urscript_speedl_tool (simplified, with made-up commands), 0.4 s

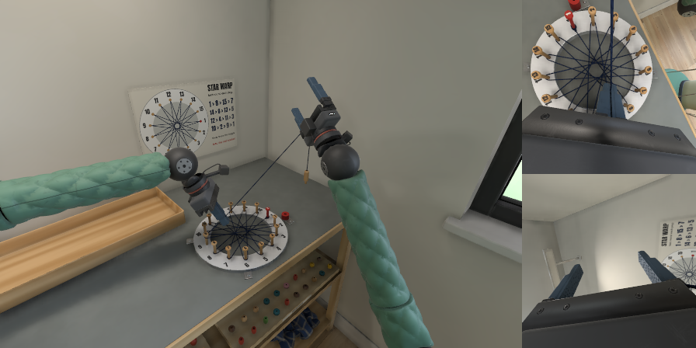R 115 136 691, -35 -57 74, -25 82 52, 100. L -106 464 583, 49 87 0, 1 -1 -100, 0. Base. Head -6 28. Camera 551, 0 47 88, 100 0 0

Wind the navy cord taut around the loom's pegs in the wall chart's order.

right: speedl(in_tool([0.014, -0.020, 0.012, 0.00, 0.00, 0.00]), a=5)
right: rq_move(24)
left: speedl(in_tool([-0.005, 0.005, -0.024, 0.00, 0.00, 0.00]), a=5)
left: rq_move(208)
set_base([0.000, 0.000, 0.000])
set_head([0.00, 0.00])
